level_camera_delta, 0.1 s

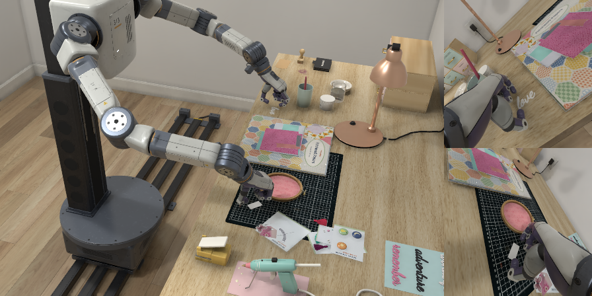R 125 971 1118, -1 100 0, 87 1 49, 29, tips 16 17 107, 16 77 107, 6 44 74, -10 40 66, -21 39 60. L 232 974 1696, -2 100 -4, -92 0 40, 25, tips 16 -19 107, 16 -75 108, 6 -44 74, -10 -40 66, -21 -39 60. Base. Camera 990, 2 57 82, 100 -3 0

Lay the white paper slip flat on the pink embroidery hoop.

R500500500500500500499t500500500i500500500m500500500r500500500l501500500 L500501500500501500501t500500500i500499500m500500500r500500501l501500500
